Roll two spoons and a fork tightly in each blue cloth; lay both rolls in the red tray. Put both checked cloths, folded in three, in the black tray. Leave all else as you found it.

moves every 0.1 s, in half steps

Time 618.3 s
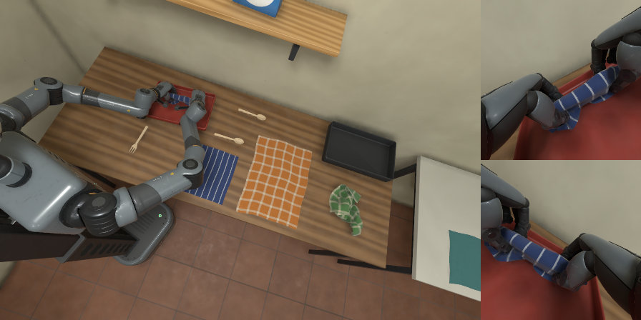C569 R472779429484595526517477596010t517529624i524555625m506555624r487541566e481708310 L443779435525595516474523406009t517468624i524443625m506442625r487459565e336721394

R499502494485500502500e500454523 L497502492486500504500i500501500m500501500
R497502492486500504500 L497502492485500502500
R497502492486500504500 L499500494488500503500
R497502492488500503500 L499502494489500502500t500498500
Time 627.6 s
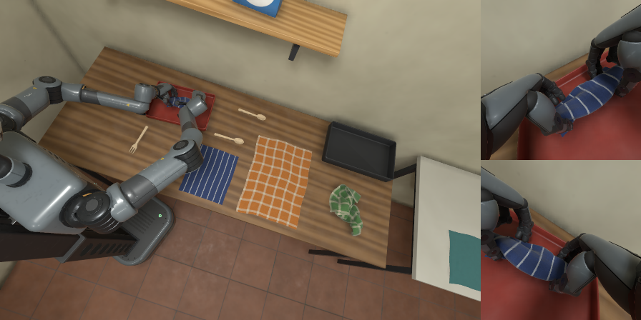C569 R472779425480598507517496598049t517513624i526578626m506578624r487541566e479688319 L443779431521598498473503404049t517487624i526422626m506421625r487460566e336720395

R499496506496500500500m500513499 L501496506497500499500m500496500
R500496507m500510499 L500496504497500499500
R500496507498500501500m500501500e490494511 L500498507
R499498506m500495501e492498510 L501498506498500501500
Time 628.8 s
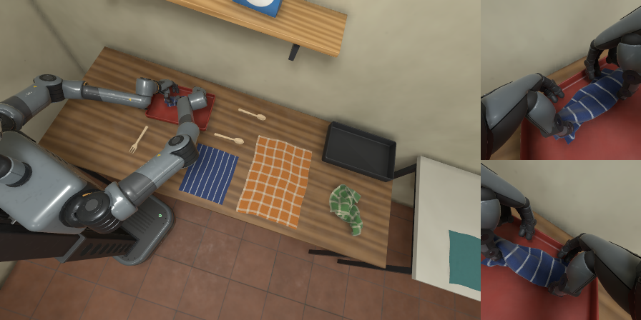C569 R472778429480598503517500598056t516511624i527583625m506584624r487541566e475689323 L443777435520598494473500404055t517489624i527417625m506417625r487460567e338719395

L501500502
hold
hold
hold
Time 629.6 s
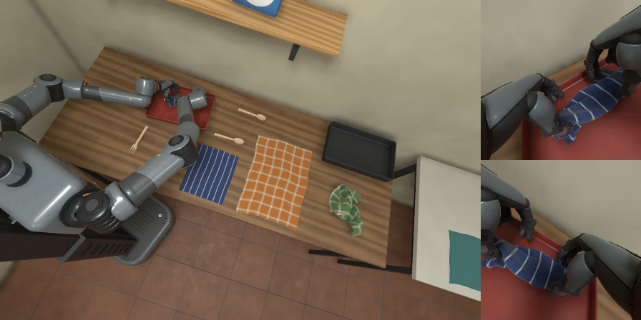C569 R472777429480598503517500598056t516511624i527583625m506584624r487541566e475688323 L444777435520598494473500404055t517489624i527417625m506417625r487460567e338718395

R500472496504500500500 L497472495504500500500e491486508
R499464491506500499500 L496466493506500499500
R501466483507500500500 L491466489508502497500
R504470476507500500500e524466474 L483470484506504499500
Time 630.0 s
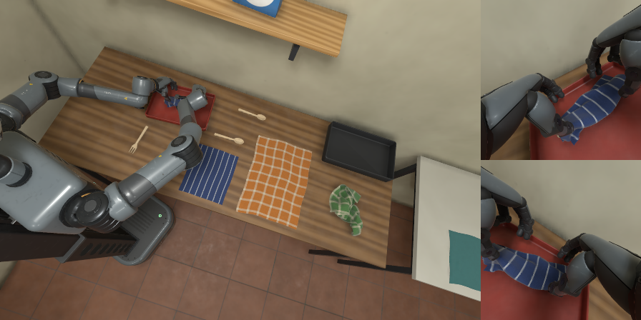C569 R473770427480598508518496598056t516511624i527583625m506584624r487541566e478682320 L443770434522598498473504404055t517489624i527417625m506417625r487460567e335716397

R505476471507500500500 L480474482506508499500
R505480466506500499500 L476480480506510499500
R506484464506502499500 L472484477508510497500
R507486463507502500500 L474486476508508497500e460490499
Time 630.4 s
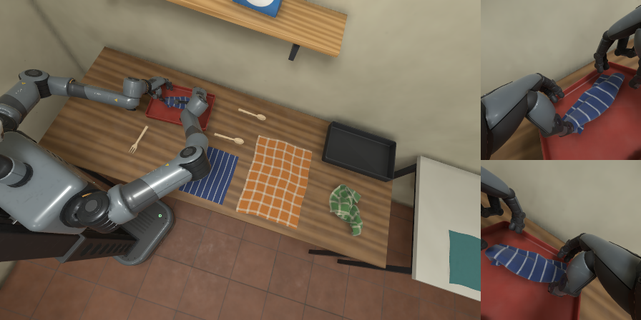C569 R474765420481597513519490598056t516511624i527583625m506584624r487541566e486681310 L437765429523597503466511406055t517489624i527417625m506417625r487460567e327715397

R508486464507500500500 L474488476505508497500
R508486464506500499500 L472488477503510498500
R508488464506500499500 L470488478506510499500
R508486464506500499500 L472486477506508499500
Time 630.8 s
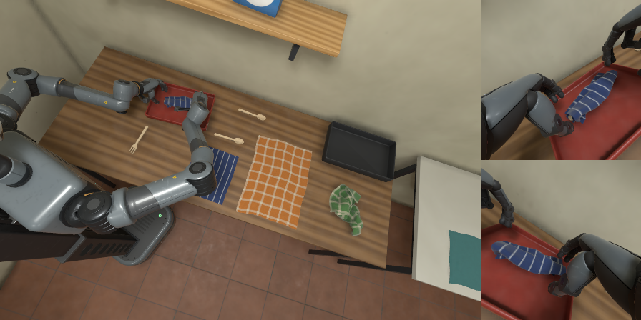C569 R476762412482597518519485597056t516511624i527583625m506584624r487541566e492684299 L431763425525597505460515410055t517489624i527417625m506417625r487460567e319713397

R507486463506500499500 L474486476505508497500
R508488464507500500500 L474488476505510497500
R506490468506500499500 L476490480506508499500
R505490474504502500500 L479490485504506500500
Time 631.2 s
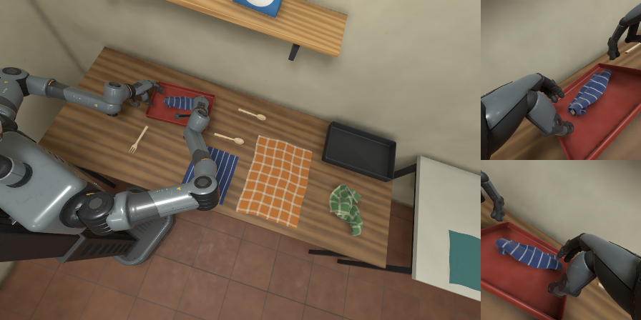C569 R477760405484596523519480596056t516511624i527583625m506584624r487541566e495686289 L425760420527596508455520413055t517489624i527417625m506417625r487460567e311712395

R503494482503500501500 L484492489502504499500
R503498489503500501500 L490496492502504499500
R501498494
Le499492503
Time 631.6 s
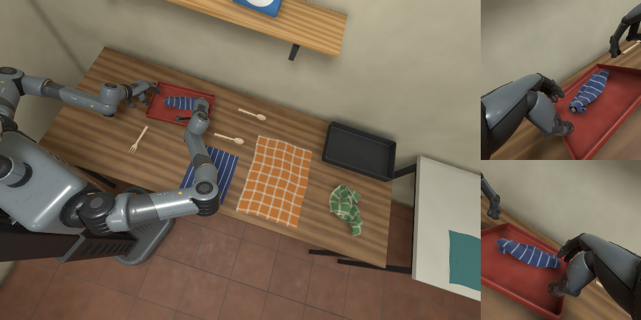C569 R478759403484596525519479596056t516511624i527583625m506584624r487541566e496687285 L424759419528596508453521414055t517489624i527417625m506417625r487460567e308711395

L500500500
hold
hold
hold
R491500494499494498500t500504500i500495500m500495500 L489498497
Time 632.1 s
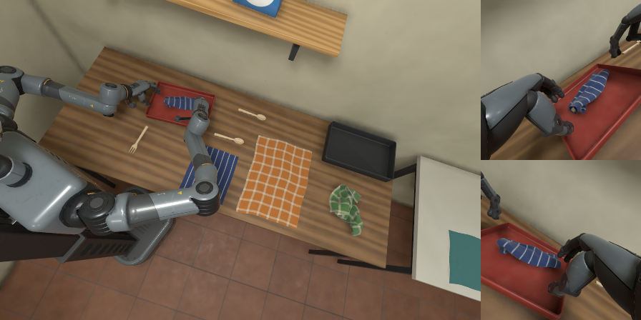C569 R478759403484596524519479596056t516511624i527583625m506584624r487541566e496687285 L424759419528596508453521414055t517489624i527417625m506417625r487460567e308710395

R480498487497488495500t500510500i499489500m500489500 L477496493
R466496479496480493500t500510500i499488500m500488500 L461492491
R456496475496474490500t500511500i499493500m500489500 L453490489500502500500
R453496473496472490500t500504500i499494500m500495500 L449490489
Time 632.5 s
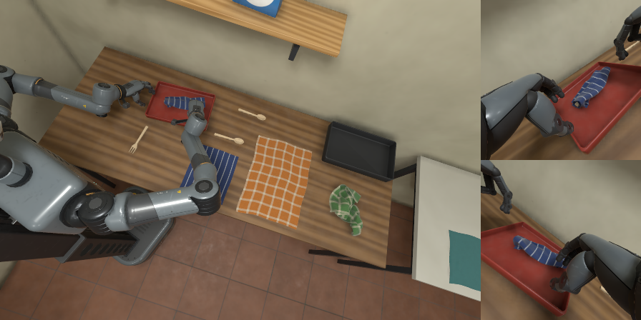C569 R473759399485597521508480598037t516519624i526572625m506573624r487541566e496682284 L418758417528596508453521414055t517489624i527417625m506417625r487459567e301707393

R451498474495472492500t500504500i500497500m500497500 L450490488
R453498473494472490500e494454513 L450490488500502500500
R453498473495472489500t501506498i500496499m500496499r500500498e492452517 L450490488
R453498473496472490500t500502500i500499500m500499500r500500501e490454518 L449492489
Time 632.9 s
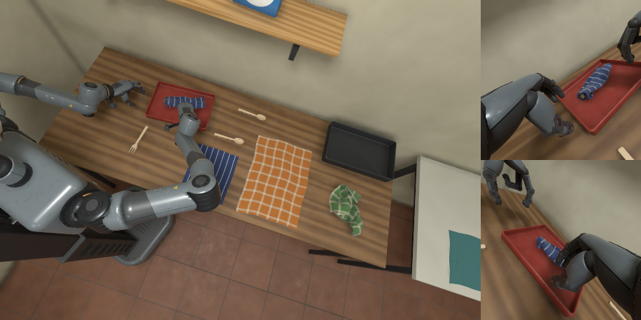C569 R461758393489598514483484597026t517525624i525568625m506568624r487541566e495673287 L405755415528596508452521415055t517489624i527417625m506417625r487459567e290700389

R452498471495472492500r500500501e488456519 L449492489
R452500471495472492500 L450490488
R451500474495472492500i500501500m500501500 L450490488500502500500
R450502477495472492500 L450490488
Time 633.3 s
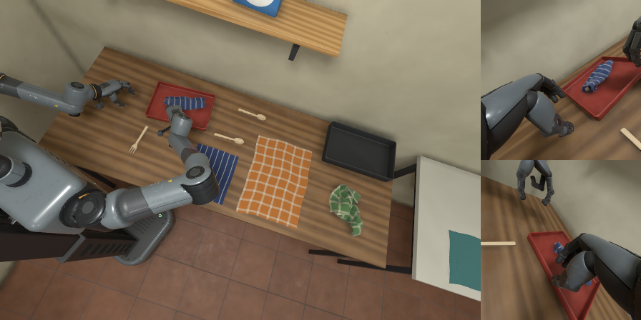C569 R451758387493599509462489592026t517526624i525568625m506568624r487541567e492665291 L394753412528596508452521415055t517489624i527417625m506417625r487459567e281689383

R449502478495472492500 L449490489
R449506478496470493500 L449492489
R447508479497470495500 L450492491
R450510484498474497500 L455492492500502500500e488432465
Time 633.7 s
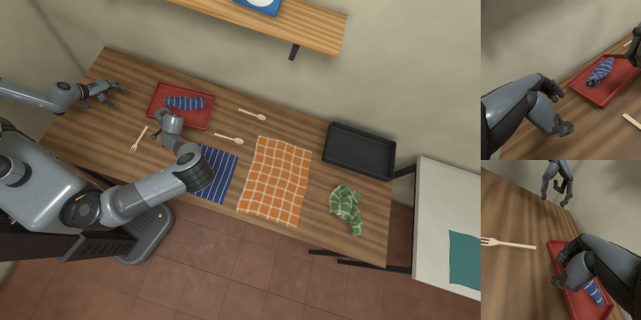C569 R440759382497600505443494582026t517525624i525568625m506568624r487541567e488657298 L383751410528596508452521415055t517489624i527417625m506417625r487459567e276674376

R453510489497476499500 L460494492
R453512489497476499500 L461496491
R448512488499474498500 L456494494501502502500e524408474
R444514485499470498500 L450496496502502503500
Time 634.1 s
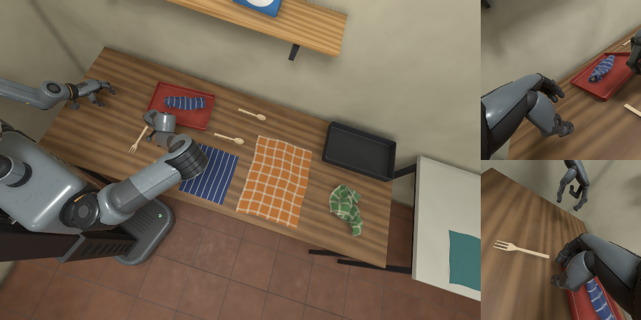C569 R429762380498600503428496570026t517525624i525568625m506568624r487541567e483655306 L374750409528596508450522416055t517489624i527417625m506417625r487460567e277657369

R442514486498470497500 L449496494500502504500
R443514488498470497500 L448494497499502503500
R445514487496470498500 L447494498501502502500
R449516487497472499500 L447496498502502503500
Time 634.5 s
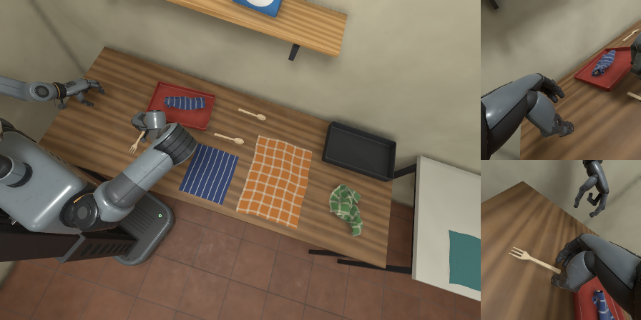C569 R419764377499600502416498554026t517525624i525568625m506568624r487541567e474652316 L364749408526596509449521417055t517489624i527417625m506417625r487460567e280645361

R453522489499476498500 L448496497e485486453
R464532492499482498500 L453494496501502502500e476498449
R478540495 L458494498502502503500e473508449
R487542498 L466498498e472518454
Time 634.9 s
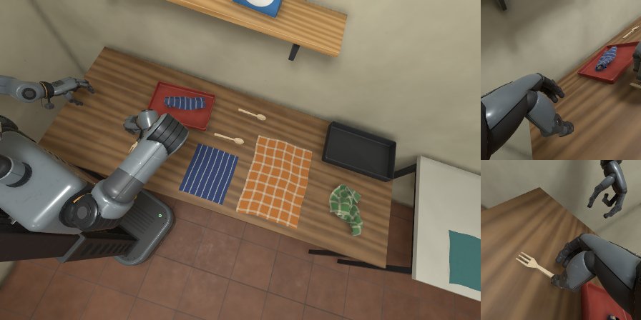C569 R409771375500600500408500540026t517525624i525568625m506568624r487541567e469656323 L352748407524597510447522418055t517489624i527417625m506417625r487460567e276644351

R494534499 L477498498499502503500e473522460
R498520501 L487498498e480520472
R500508500 Le490510487
R500502500
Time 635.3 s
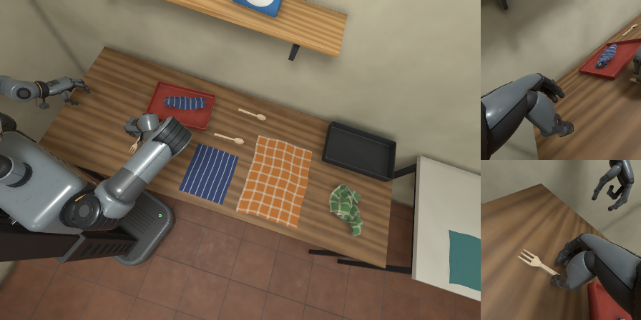C569 R409776375500600500408500540026t517525624i525568625m506568624r487541567e471662324 L348748407523597510446521418055t517489624i527417625m506417625r487459567e271648345

L500500500
hold
R500500500
R500504500
R500510500500498500500
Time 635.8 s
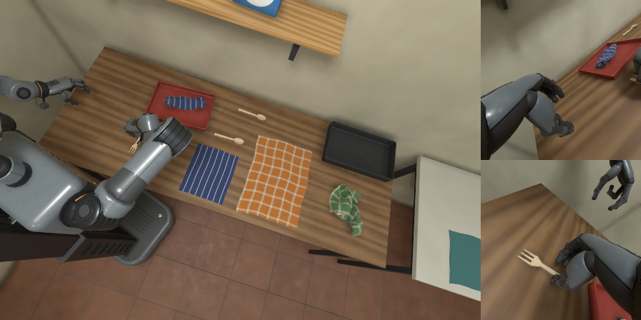C569 R409777375500600500408500540026t517525624i525568625m506568624r487541567e471662324 L348748407523597510446521418055t517489624i527417625m506417625r487460567e271648345

R500514500
R500516500
R500518500
R499518498500498500500
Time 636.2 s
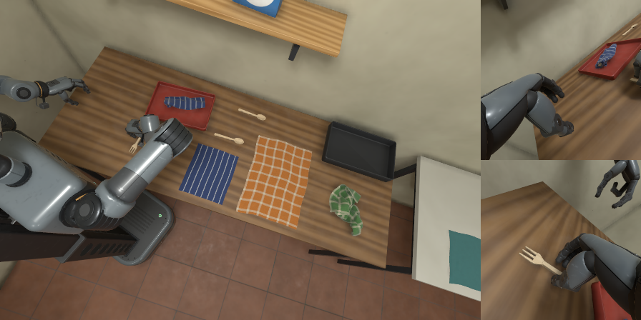C569 R409780375500600500408500539026t517525624i525568625m506568624r487541567e471665325 L348748407523597510446521418055t517489624i527417625m506417625r487460567e271648345

R500514500
R500512500
R500508500
R500506500
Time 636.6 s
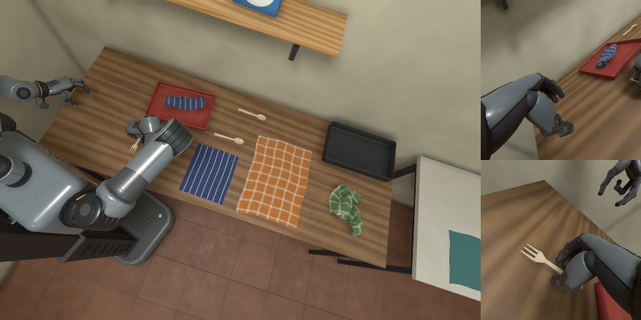C569 R408782375500600500408500538027t516525624i525568625m506568624r487541567e471667325 L348748407523597510446521418055t517489624i527417625m506417625r487459567e271648345

R500506500
Rt501501499
hold
hold
Rt500505500i500495500m500496500
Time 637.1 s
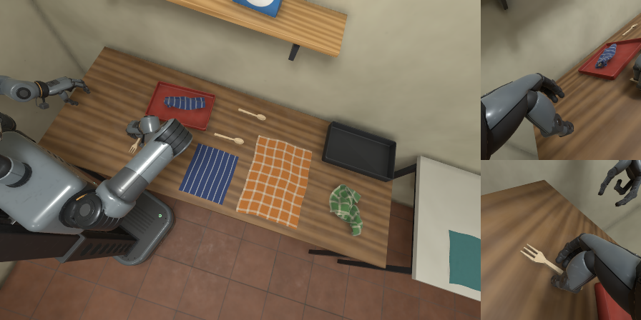C569 R408783375500600500408500538027t517525623i525568625m506568624r487541567e471667326 L348748407523597510446521418055t517489624i527417625m506417625r487460567e271648345

hold
Ri499495500m500496500
Rt500504500i499493499m500495500
Rt500505500i499494500
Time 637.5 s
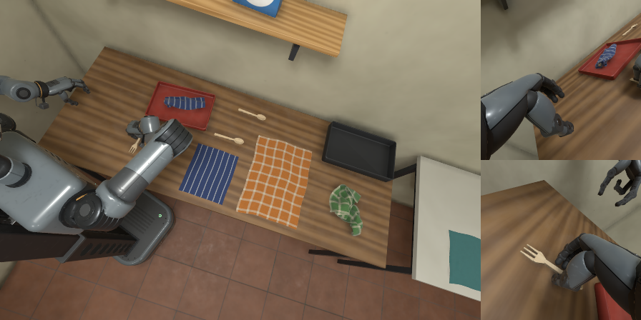C569 R408782375500600500408500538018t517528624i525563625m506563624r487541567e471667326 L348748407523597510446521418055t517489624i527417625m506417625r487459567e271648345

Ri500495500m500495500
Rt500505500i500495500m500495500
Rt500506500i499494500m500495500
Rt500507499i499494500m500495500
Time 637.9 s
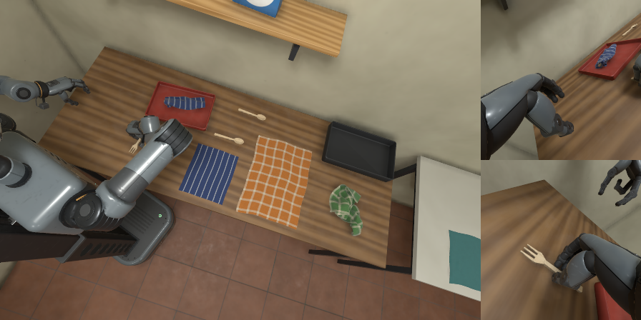C569 R409782375501600500408501538011t517530624i524557625m506558624r487541567e471667326 L348748407523597510446521418055t517489624i527417625m506417625r487460567e271648345

Rt500508499i500496500m500495500
Rt500505499m500499500
Rt501509498i500496498m500499499r500500499
Rt501512497i500495498m500498498r500500497
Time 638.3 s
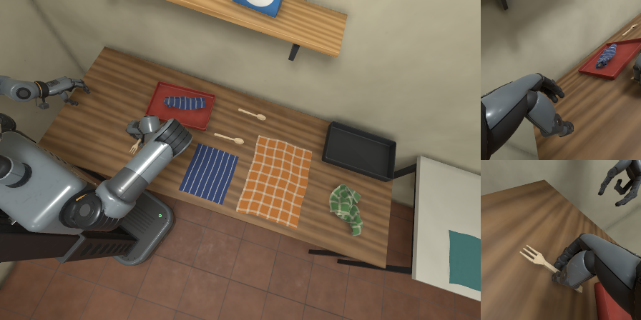C569 R408782375501600500408501538008t517530625i524554625m506555625r487541567e471667326 L348748407523597510446521418055t517489624i527417625m506417625r487459567e271648345

hold
Rt501512497i500494498m500497499r500500497
Rr500500497
hold
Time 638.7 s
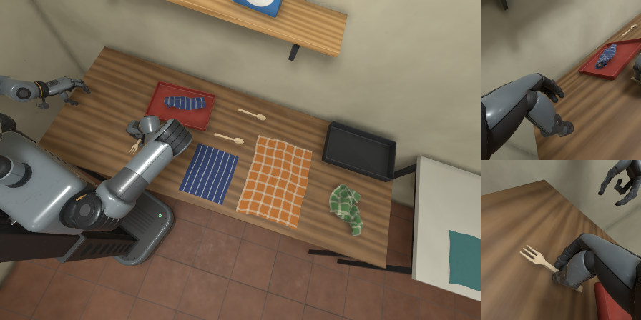C569 R409782375501600500408501538007t517531625i524554625m506555624r487541563e471667326 L348748407523597510446521418055t517489624i527417625m506417625r487460567e271648345

Rr500500497
hold
Rr500500497
hold
hold
Rr500501499
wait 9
R500504500
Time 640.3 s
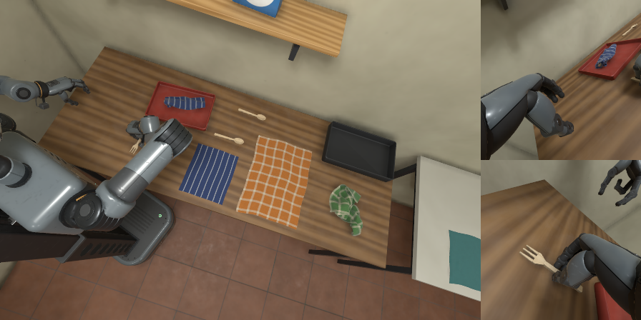C569 R409782375501600500408501538007t517531625i524554625m506554625r487542558e471667326 L348748407523597510446521418055t517489624i527417625m506417625r487459567e271648345

R500498500
R498492501
R498486501
R499484498
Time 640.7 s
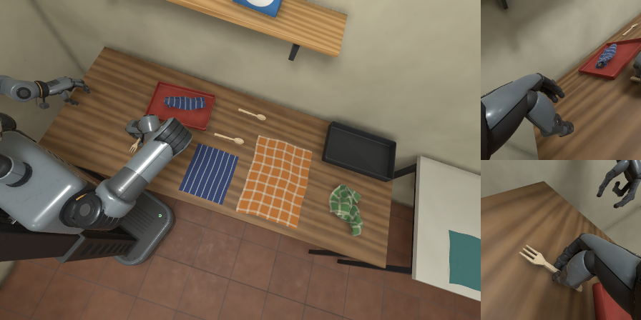C569 R408780375500600500408500538006t516532624i524554625m506555625r487542558e471665325 L348748407523597510446521418055t517489624i527417625m506417625r487459567e271648345

R502482499
R502482499
R500484500
R500486500
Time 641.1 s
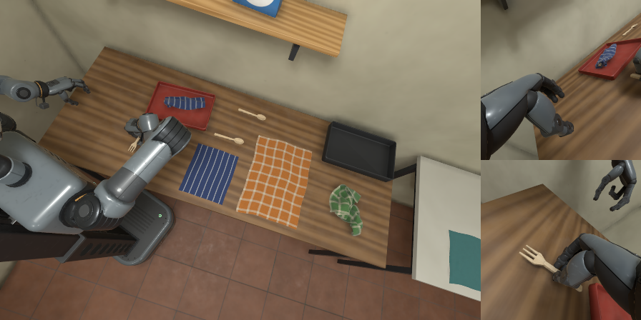C569 R408777375500600500408500538006t516532624i524554625m506555625r487542558e470662325 L348748407523597510446521418055t517489624i527417625m506417625r487460567e271648345

R500488500
R500492500
R500494500
hold
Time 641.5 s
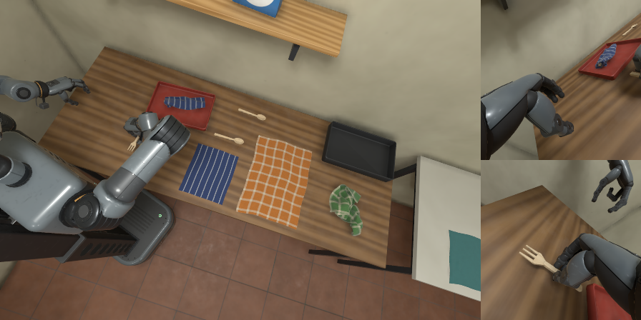C569 R408775375500600500408500538006t516532624i524554625m506555625r487542558e470660324 L348748407523597510446521418055t517489624i527417625m506417625r487459567e271648345

hold
hold
R511494491500504500500 L504500500
R523488484500510500500 L510500501
R536482475500518500500 L517500504
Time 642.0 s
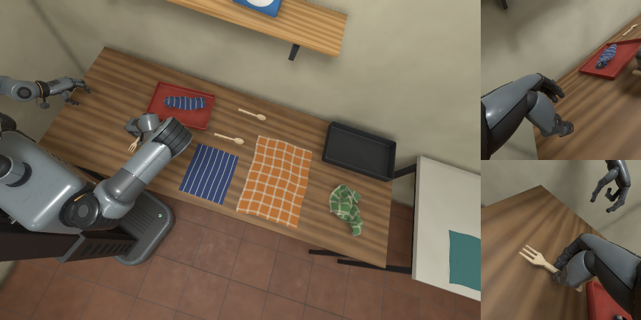C569 R410774374500600500409500540006t516532624i524554625m506555625r487542558e473659321 L349748407523597509446521418055t517489624i527417625m506417625r487460567e272647346

R545478467500522500500 L521500503498500501500
R551478464500524500500 L524502504
R550484467500524500500 L522502505498500501500
R548490468500526500500 L520502506
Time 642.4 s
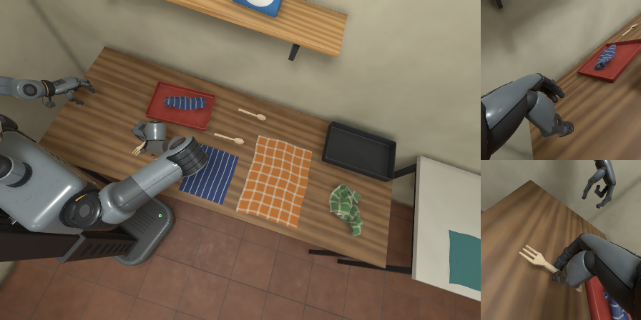C569 R421769366500600500418500557006t516532624i524554625m506555625r487542558e484659306 L354748408522597508446519418055t517489624i527417625m506417625r487459567e275646352

R549494469500526500500 L519502505497500499500
R551498468500526500500 L521500503
R551500468500526500500 L522500505498500501500
R551500468500526500500 L522502505
